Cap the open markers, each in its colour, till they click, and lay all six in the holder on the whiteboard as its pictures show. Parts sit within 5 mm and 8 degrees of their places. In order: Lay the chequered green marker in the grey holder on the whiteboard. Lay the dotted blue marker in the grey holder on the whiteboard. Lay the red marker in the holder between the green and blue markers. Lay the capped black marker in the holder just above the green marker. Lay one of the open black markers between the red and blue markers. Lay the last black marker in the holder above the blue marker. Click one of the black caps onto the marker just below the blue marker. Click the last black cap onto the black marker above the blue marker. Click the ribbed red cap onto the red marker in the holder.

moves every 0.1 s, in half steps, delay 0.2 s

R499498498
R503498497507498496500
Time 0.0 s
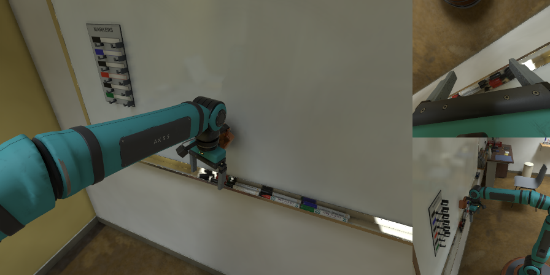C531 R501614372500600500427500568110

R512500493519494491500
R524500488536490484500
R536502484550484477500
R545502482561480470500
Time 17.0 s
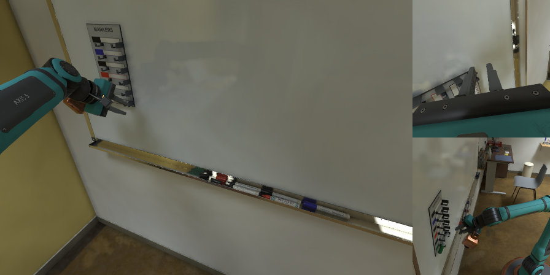C531 R426572418539564567476577441023

R621530437498498501528
R620530439
R622528440499500502500
R623528442499500502500
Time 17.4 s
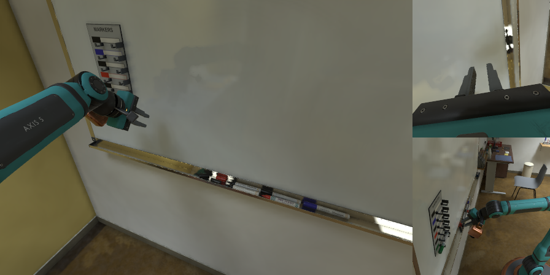C531 R447578406537565566475576440023

R623528442
R623528444
R624530447500500500500
R624528447
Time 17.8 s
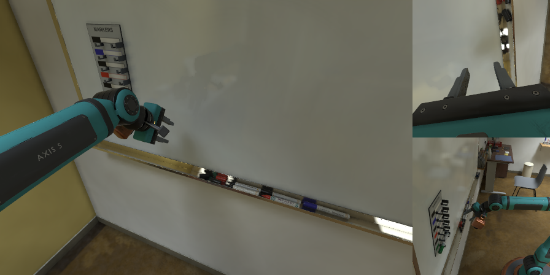C531 R471584395535566566474575439051

R626528447499498502500
R626528447
R627528450
R627530450498500501500
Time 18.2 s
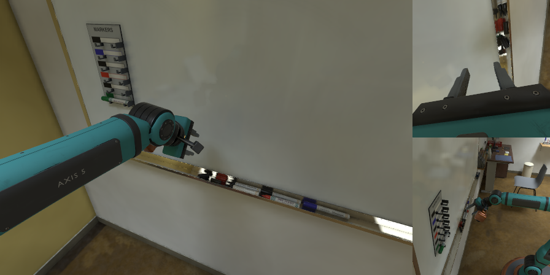C531 R493590385534566567474575439051

R625530449495500503500
R627532452493500502500
R626532454493500504500
R628534456490500505500
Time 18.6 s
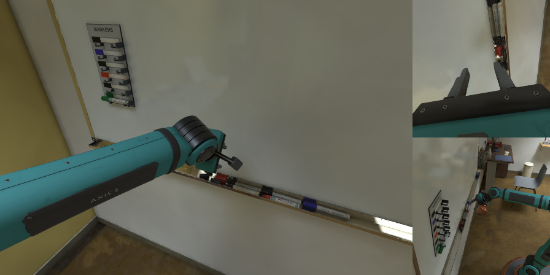C531 R515595376533567566474574438051

R627536458488498507500
R628538461486498506500
R628540462485498508500
R627540464483500508500
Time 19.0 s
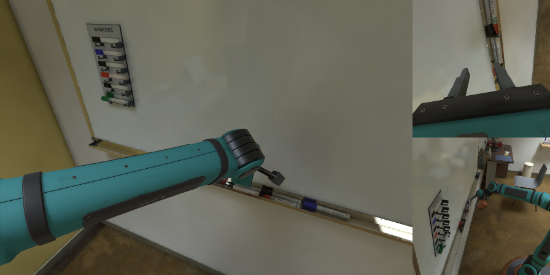C531 R537601368530572563472570434051

R627542464479500508500
R627544466476500510500
R626544468474500511500
R623546472471500512500
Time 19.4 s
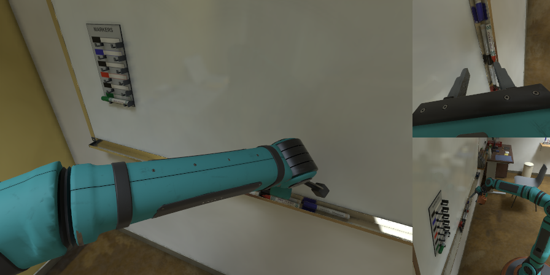C531 R557608362526578557470563428051

R620546475469500514500
R610544480469500514500
R594538484474500511500
R570528487479500508500
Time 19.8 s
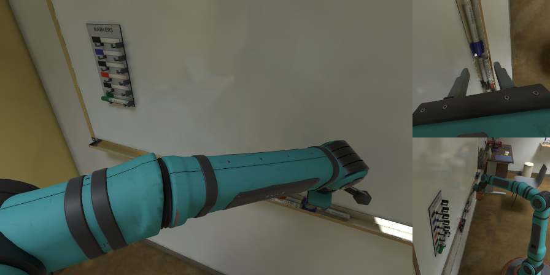C531 R582617356518589542466546418051

R548518491484500506500
R526510495
hold
hold
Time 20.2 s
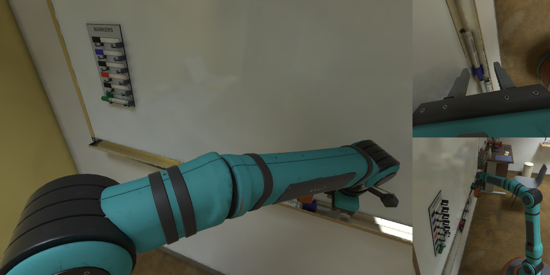C531 R597623353512595529463531412051

hold
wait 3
R496496501
R495496503
hold
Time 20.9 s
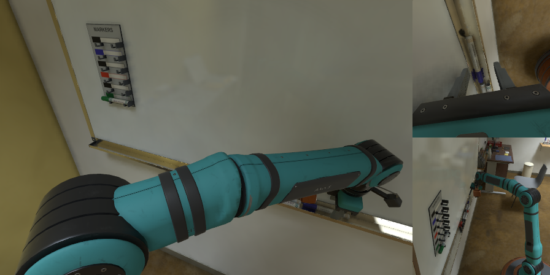C531 R599624353511596527463530412051

R495496503
hold
hold
hold
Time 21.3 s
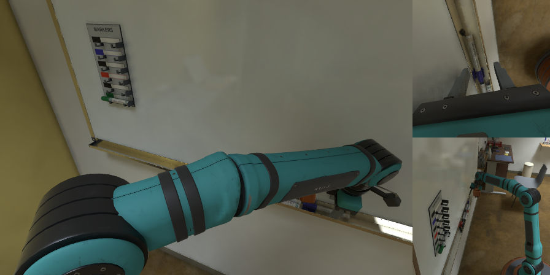C531 R598624353511596527463530412051

R499518504
R502540509
R503554511
R503554511
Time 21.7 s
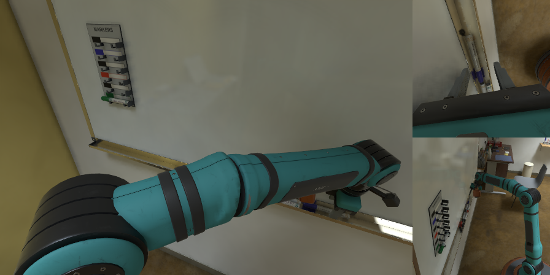C531 R598625354511596527463530412051

R500542506
R498534501
R495520490
R489510480
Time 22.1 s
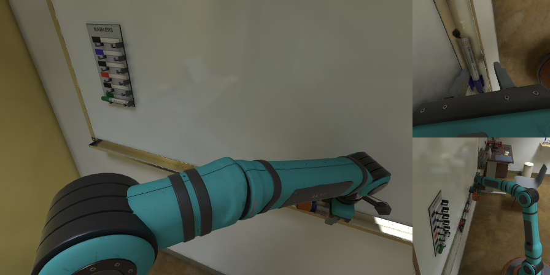C531 R599635355511596527463530412051

R486504471
R486502471
R494486486
R501466504
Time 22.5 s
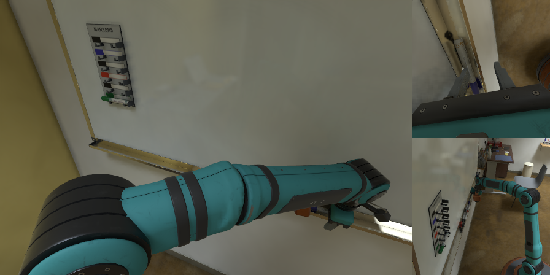C531 R598637352512595528463530412051

R507456519
R506462523
R503478518
hold
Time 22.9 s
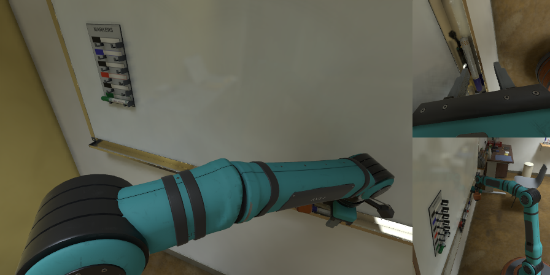C531 R598632353511595527463530412051

hold
R498496499500500500500
R498496499
R498498499
R499512504
R500526506
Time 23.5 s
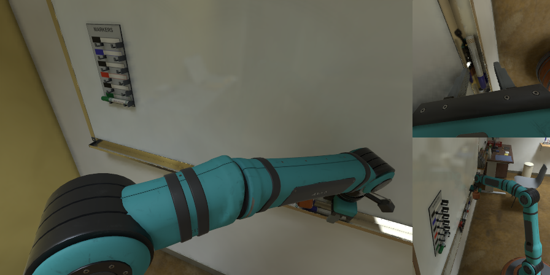C531 R599631354511596527463529412051

R502538509
R500538506
R499530504
R498518501
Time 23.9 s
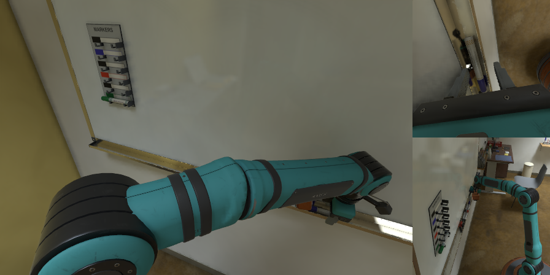C531 R599634355511596527463529412051

R498508501
hold
hold
R498498499500500500468
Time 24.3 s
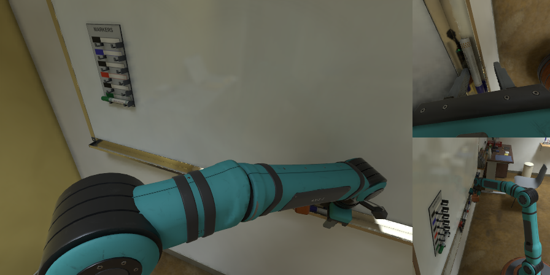C531 R599639356511596527463529412051

hold
hold
hold
hold
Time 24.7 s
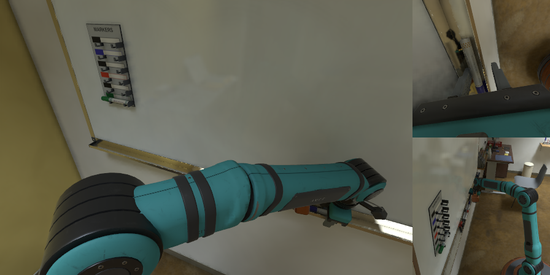C531 R599639356511596527463529412031

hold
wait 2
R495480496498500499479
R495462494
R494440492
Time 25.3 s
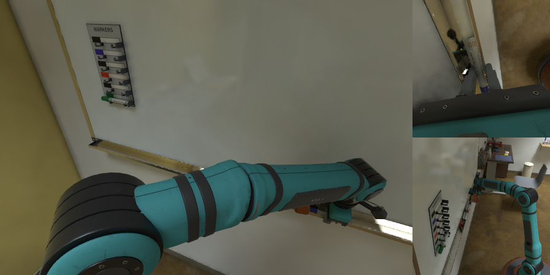C531 R600639356511596527463530412021

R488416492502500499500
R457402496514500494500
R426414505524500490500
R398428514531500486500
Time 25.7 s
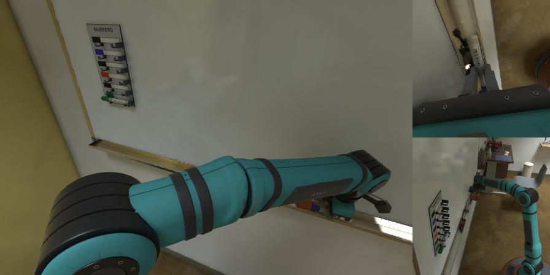C531 R598631355511596527463529412015

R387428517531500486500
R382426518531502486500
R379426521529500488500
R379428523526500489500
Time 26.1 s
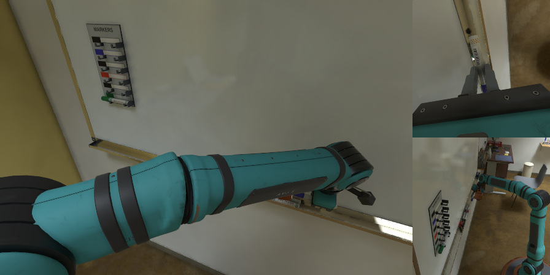C531 R581618358519588543466547418016

R378428527524500490500
R379430527521500492500
R379430529519500493500
R380430532517500492500
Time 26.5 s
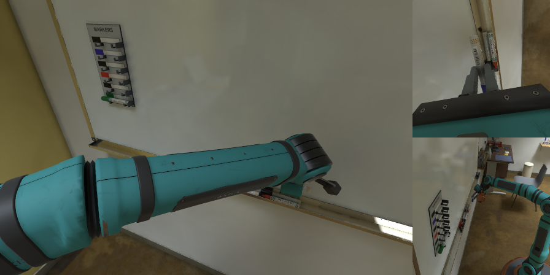C531 R561605362525579556469561427015

R378432533516500494500
R379432535514500494500
R379434535512500495500
R380434538510498495500
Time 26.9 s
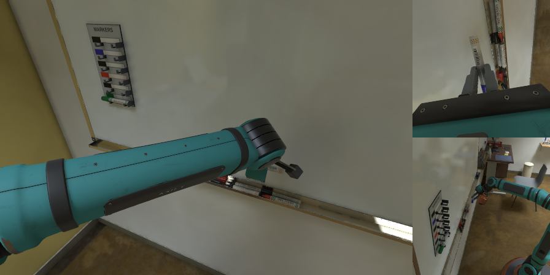C531 R540594368529572563472569434015

R380436540509498496500
R379438542507500498500
R379438542506500500500
R381438544504500499500
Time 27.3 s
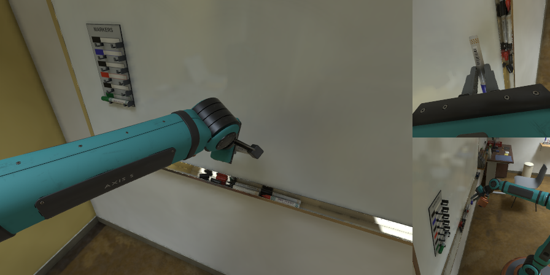C531 R519583375531567567474574438015

R381438544
R382440547
R382440547
R382440549502500499500
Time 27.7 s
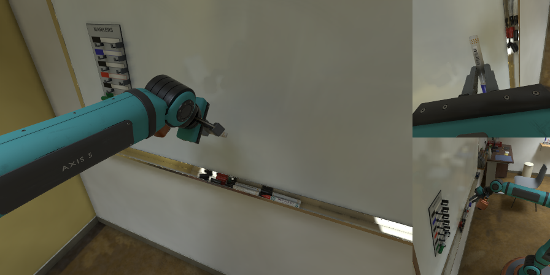C531 R498572384532566568474575439015

R382440549
R381440550
R383440551
R382440553
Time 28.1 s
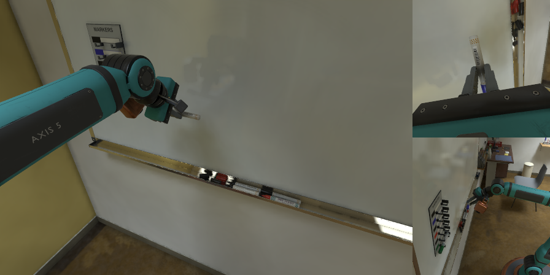C531 R477562392533565569474576440015

R384442554501500498500
R384442555
R386442556502500499500
R385442558
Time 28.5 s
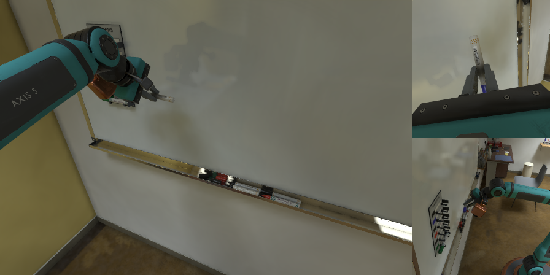C531 R457552402533565568475576440015

R385442558
R386442560502500499500
R388442561
R390442562503500497500
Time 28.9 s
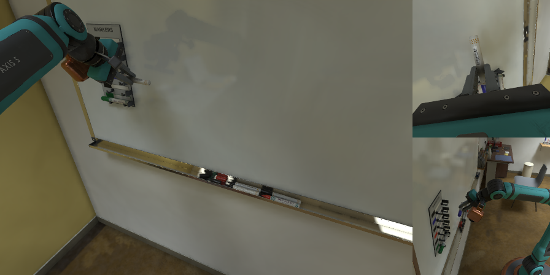C531 R437542413534564569475577441015

R393444560
R402448557504500499500
R416456550
R437466538
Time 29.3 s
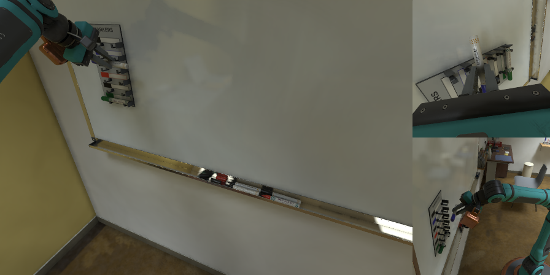C531 R418532424535563569476578442015

R457474525502500499500
R476484512
hold
hold
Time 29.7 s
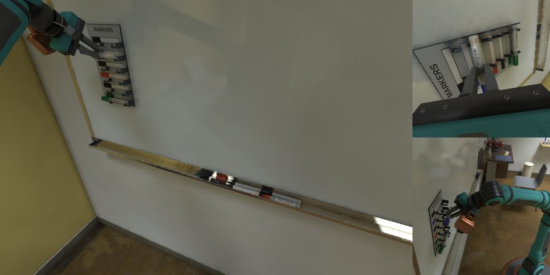C531 R407527431535562570476579443015

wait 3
R502498494
R504498493
hold
hold
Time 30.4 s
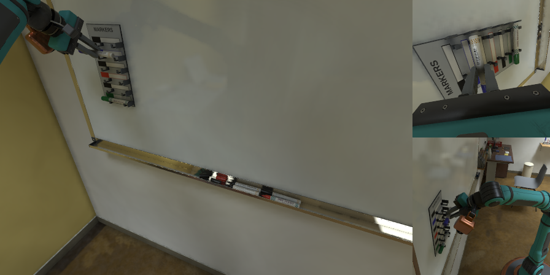C531 R406527432535562570476579443015

hold
R504498514499502498500
R511500528497506495500
R512502543498508493500
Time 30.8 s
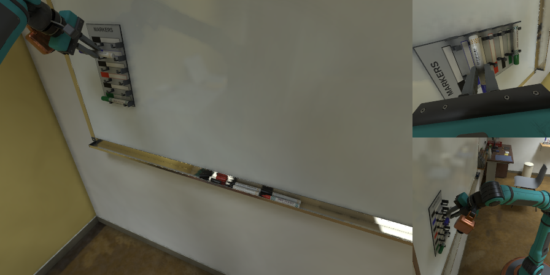C531 R407527431535562570476579443015

R513504541498510493500
R509512526
R505518510
R502516501
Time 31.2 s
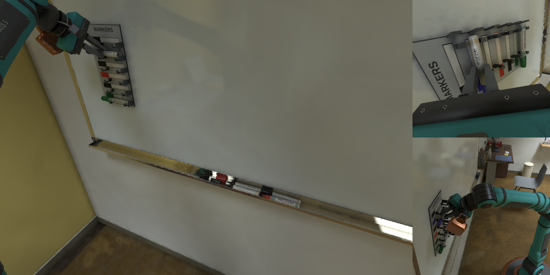C531 R409528439541562567476578443015

hold
R501504498500500500500
hold
hold
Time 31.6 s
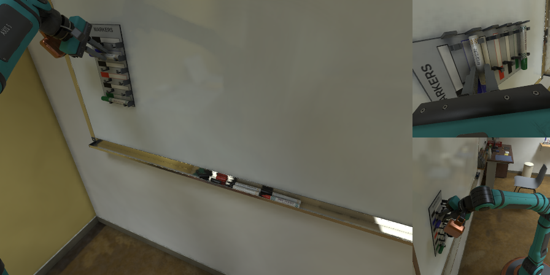C531 R409530439542561567476579443015

R501500498500500500510
R501500498500500500508
hold
R499498498
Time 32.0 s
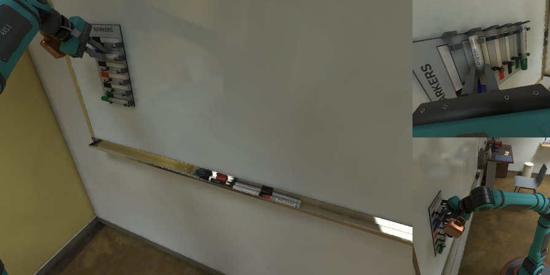C531 R410530439542561567476579443023

R497496495
R491482481
R488472461
R503474434500498500500
R528494419499498502500
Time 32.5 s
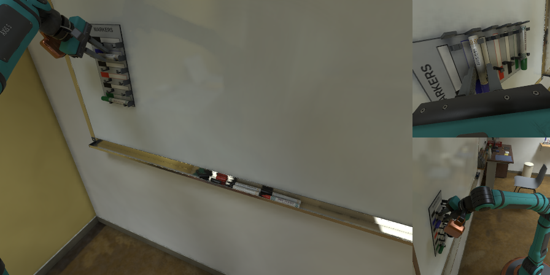C531 R409530439542561567476579443023

R560524416
R579550421497498503500
R590566428497498503500
R596568430497498503500
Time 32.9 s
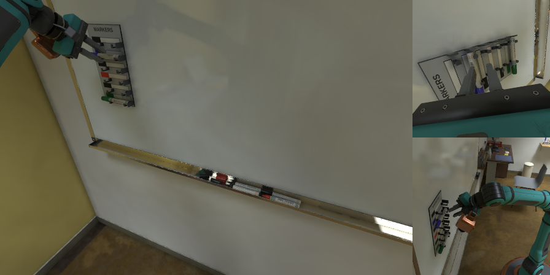C531 R414530426541561567476579443023

R599566433497498503500
R602566436497498503513
R603566441
R605566441
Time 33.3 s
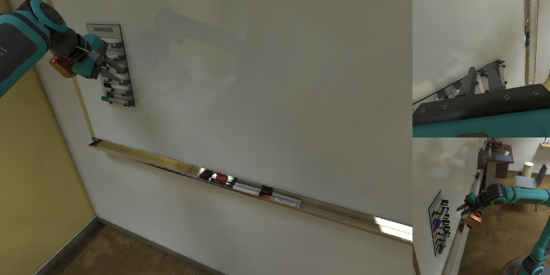C531 R431542414539563567476577441023

R606564444499498502500
R608564446499498504500
R609562449
R608564451
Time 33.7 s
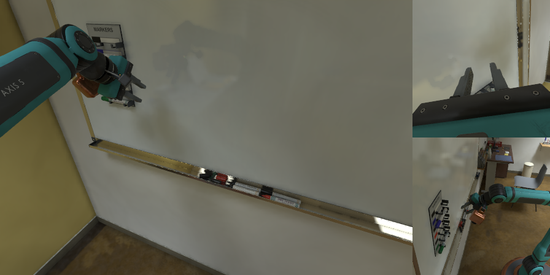C531 R450554404537564567475576440036

R608564451498500501500
R608564452498498501500
R610564453
R610564453497498503500
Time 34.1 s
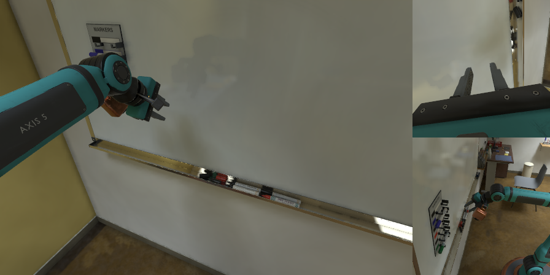C531 R469566395535565567475576440036

R611564455
R610566457494500505500
R611568462491500504500
R611570462488500505500
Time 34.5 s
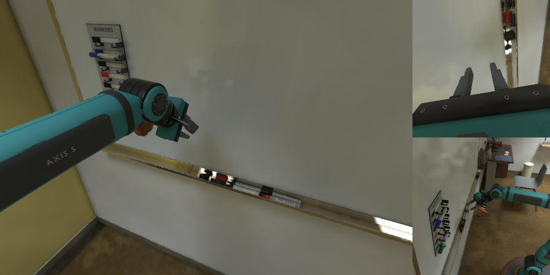C531 R489578387533567567474574438036

R611572464486498506500
R610574466483498508500
R609574469481500509500
R610574472478500510500
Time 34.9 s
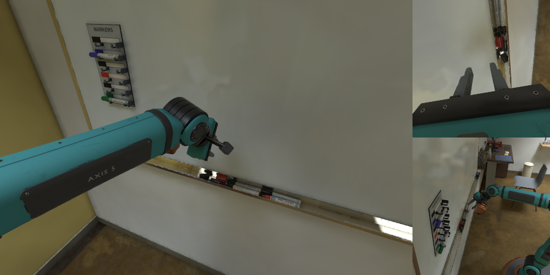C531 R508591381530572562472569433036

R610576474476500512500
R609578476473500513500
R606578479471500514500
R603578482466500515500
